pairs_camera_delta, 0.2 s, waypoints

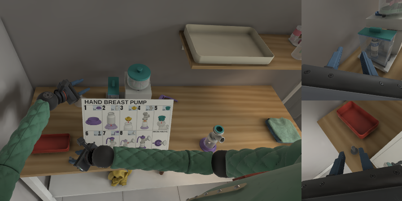R -339 256 949, -75 18 63, 35 -70 62, 36. L -344 -79 1088, 55 -40 74, 59 81 0, 46. Base. Camera 1014, 12 -63 -77

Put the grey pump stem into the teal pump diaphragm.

R: position x=+0 y=+0 z=+0 | L: position x=-36 y=+36 z=+27 rotation rx=-6.1 ry=-0.4 rz=-16.9 | base forward=+0 left=+0 turn_left=+0.0
